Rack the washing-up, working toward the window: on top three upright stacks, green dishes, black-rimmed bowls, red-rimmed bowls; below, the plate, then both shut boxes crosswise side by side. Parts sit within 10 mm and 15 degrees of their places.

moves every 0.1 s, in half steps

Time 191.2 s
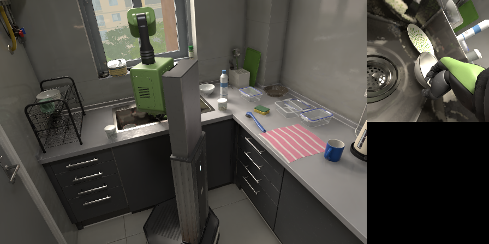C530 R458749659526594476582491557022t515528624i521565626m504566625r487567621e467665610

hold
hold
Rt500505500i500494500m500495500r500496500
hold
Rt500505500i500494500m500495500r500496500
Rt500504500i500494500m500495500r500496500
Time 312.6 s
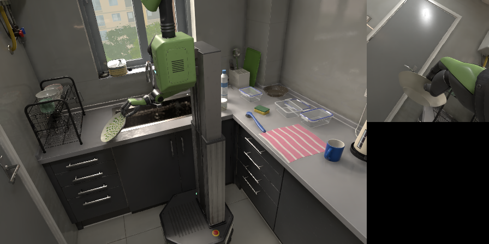C530 R405654549435567463443426465000t515543622i520556624m504557622r487557622e511624612

B506500501
B515500498
B527500499
B538500500
B547500500
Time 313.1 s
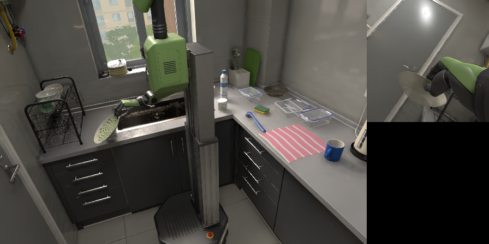C530 R394654545435567463443426465000t515543622i520556624m504557622r487557622e501624609

B555500500
B561500500
B565500501
B567500501
B567500501
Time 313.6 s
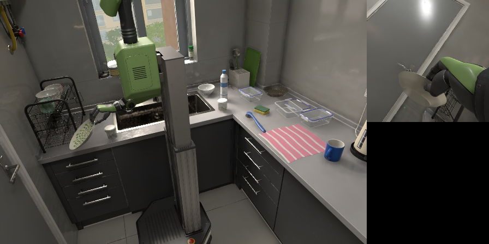C530 R361654535435567463443426465000t515543622i520556624m504557622r487557622e470624599

B565500500
B561500500
B555500500
B548500500
B538500500
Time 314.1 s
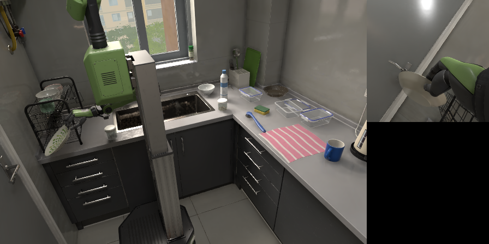C530 R332654525436567463443426465000t515543622i520556624m504557622r487557622e440624590

B529500500
R507496502 B517500500
B507500500
hold
hold
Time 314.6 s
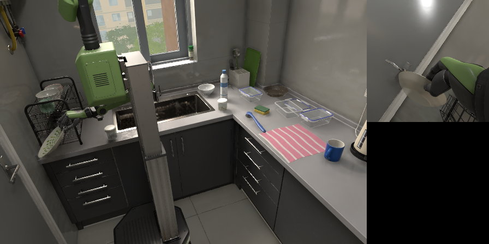C530 R327654524435567463443426465000t515543622i520556624m504557622r487557622e432624587

hold
hold
hold
hold
hold
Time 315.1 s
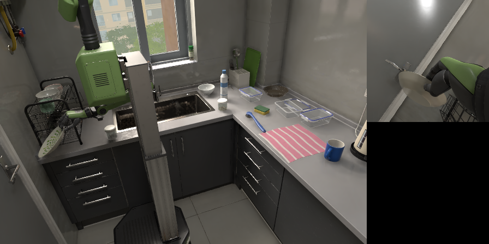C530 R327654524435567463443426465000t515543622i520556624m504557622r487557622e432624587

R511508506500494503500
R519522512500488503500
R531538526501482504500
R543550539501474504500
R553558555501470504500
